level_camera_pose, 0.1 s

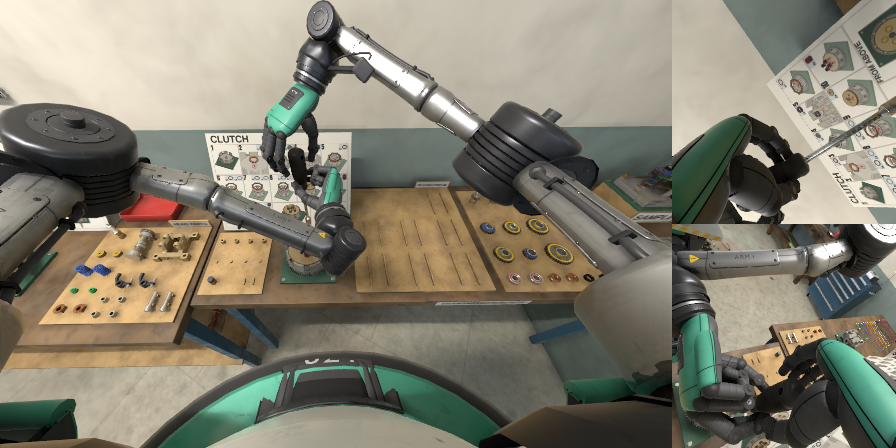R -79 284 390, 0 100 0, -76 0 -66, 52, tips 15 14 124, 21 80 125, 4 80 125, -13 81 122, -27 82 109. L -76 333 390, -78 7 62, -62 0 -78, 20, tips 15 -29 124, 23 -64 124, 6 -65 125, -10 -43 56, -22 -42 51. Base. Head -3 51. Camera 595, 0 78 62, 100 0 0
R480571347500600500424500434052t500500500i500500500m500500500r500500500l500500500 L481583347422507562438500422020t500500500i500500500m500500500r500500500l500500500 B500500500 E500500

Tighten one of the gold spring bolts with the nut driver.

R480571347500600500424500434051t500501500i500499500m500499500r500498500l500498500 L481583347422507562438500422006t500479493i499508497m499511496 E500499
